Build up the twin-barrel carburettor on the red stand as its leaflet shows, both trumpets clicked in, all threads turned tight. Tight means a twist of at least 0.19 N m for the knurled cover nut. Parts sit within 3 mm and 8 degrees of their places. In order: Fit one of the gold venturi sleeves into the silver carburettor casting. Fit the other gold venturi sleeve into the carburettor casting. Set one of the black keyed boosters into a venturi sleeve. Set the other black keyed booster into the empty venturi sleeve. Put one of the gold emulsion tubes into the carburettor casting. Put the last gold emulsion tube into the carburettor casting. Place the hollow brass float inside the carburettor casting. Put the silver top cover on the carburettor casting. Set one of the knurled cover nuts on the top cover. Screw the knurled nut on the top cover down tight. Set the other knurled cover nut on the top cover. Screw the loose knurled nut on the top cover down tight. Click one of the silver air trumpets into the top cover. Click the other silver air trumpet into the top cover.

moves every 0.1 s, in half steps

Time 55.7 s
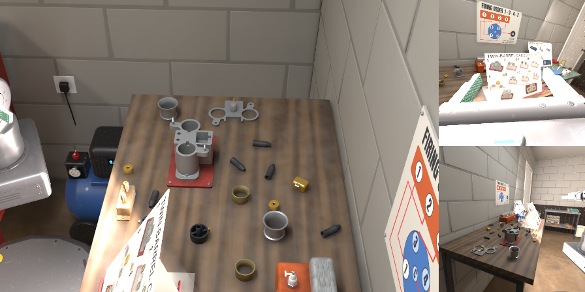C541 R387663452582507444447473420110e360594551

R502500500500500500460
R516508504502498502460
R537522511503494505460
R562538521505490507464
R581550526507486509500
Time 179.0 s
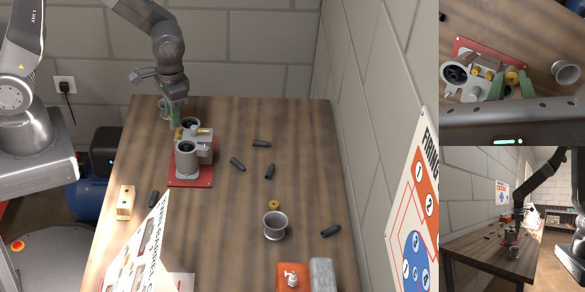C541 R467727537500600500466500594025e407598545

R498500500500612500500
R498500500500612500500
R498500500498612500500
R498500500500612500500
R498500500500612500500
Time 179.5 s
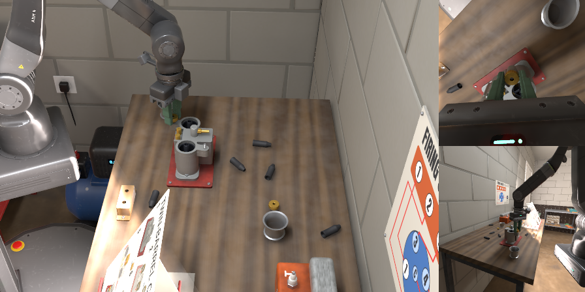C541 R467727537500600500565500576025e407598545

R498500500500612500500
R498500500500614500500
R498500500500612500500
R498500500500612500500
R498500500500612500500
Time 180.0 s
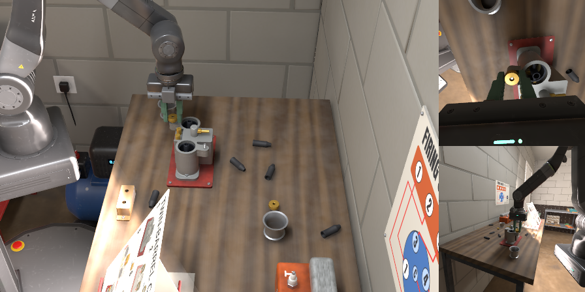C541 R467727537500600500598500482025e407598545

R498500500500612500500
R498500500500612500500
R498500500500614500500
R498500500500606500510
R498500500500566500508
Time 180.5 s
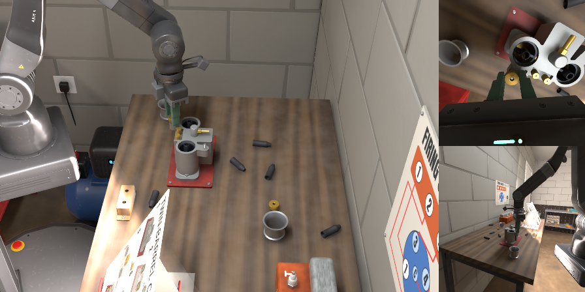C541 R467728537500600500539500408027e407598545

R498500500500524500500
hold
hold
hold
R498498500500452500500
R498498500500406500500
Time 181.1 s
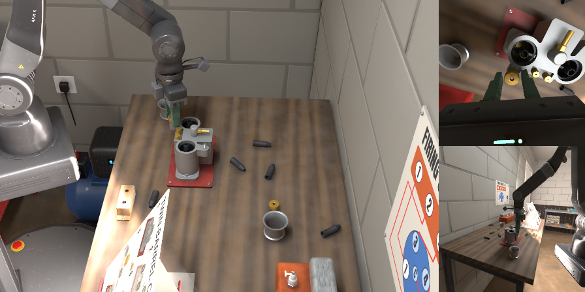C541 R467728537500600500539500408033e407598545

R498498500500390500500
R498500500500388500500
R498500500500388500500
R498500500500388500500
R498498502500388500500
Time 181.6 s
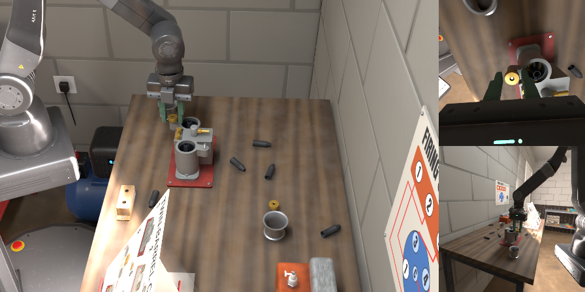C541 R467728537500600500600500496033e407598545

R500498502500388500500
R500498500500388500500
R498500500500388500500
R498500500500388500500
R498500500500388500500
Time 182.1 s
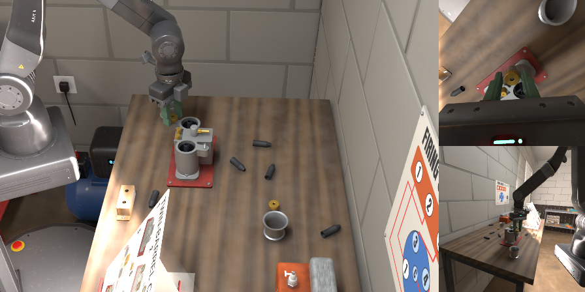C541 R467728537500600500553500585033e407598545

R498498500500388500500
R498498500500388500500
R498498500500388500500
R498500500498388500500
R500500502498386500500
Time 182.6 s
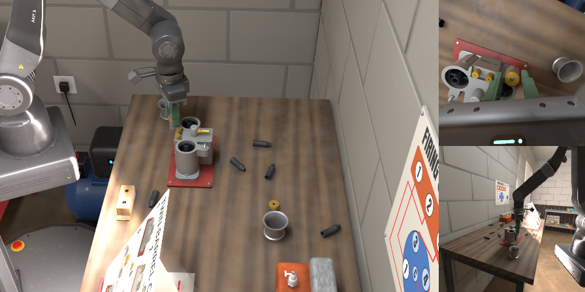C541 R467728537500600500454500589033e407598545

R500500502500386500500
R498498500500388500500
R498498500500388500500
R498498500500388500500
R498500500500388500500
